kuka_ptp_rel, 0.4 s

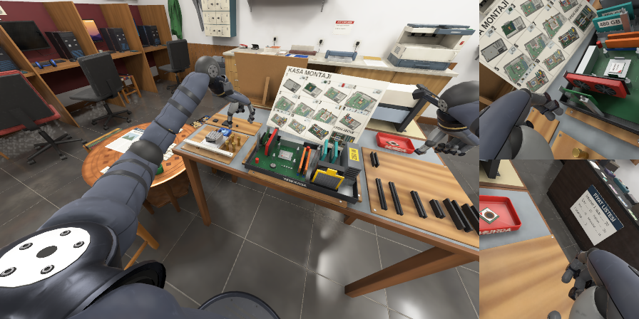R joints 98 24 -95 42 -119 84 -106, 747 -343 921, 0 1 -100, 56 -83 -1, 25, tips 17 19 106, 16 75 108, 6 44 74, -10 40 66, -21 39 60. L joints 67 40 -31 81 68 -90 -11, 635 280 940, 0 0 -100, -82 57 0, 75, tips 15 -2 124, 24 -91 125, 7 -92 125, -10 -40 66, -21 -39 59. Torso joints 545. Base. Camera 125 36 1262, 66 32 -68, 44 -90 0

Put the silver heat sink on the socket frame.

R: PTP_REL {A1 -0.01, A2 -0.04, A3 0.00, A4 -0.07, A5 0.00, A6 -0.02, A7 -0.03}
R: GRIP(25.4)
L: PTP_REL {A1 -3.99, A2 5.78, A3 1.80, A4 3.80, A5 -5.60, A6 1.68, A7 11.00}
L: GRIP(74.6)
